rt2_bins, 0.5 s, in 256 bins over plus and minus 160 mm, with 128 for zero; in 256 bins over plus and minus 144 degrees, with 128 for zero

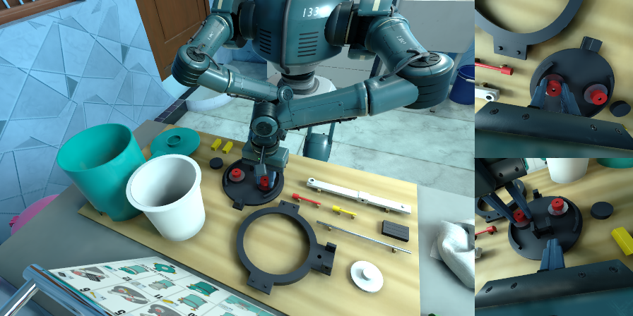R 353 -7 35, 79 -8 -61, -10 -100 0, 0. L 450 50 46, 1 -1 -100, 0 -100 1, 27. Base. Camera 874 213 583, -62 -36 -70, -42 90 -9

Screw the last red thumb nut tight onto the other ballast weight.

0 128 128 128 128 128 128 254 128 128 128 129 128 74 255 128 128 128
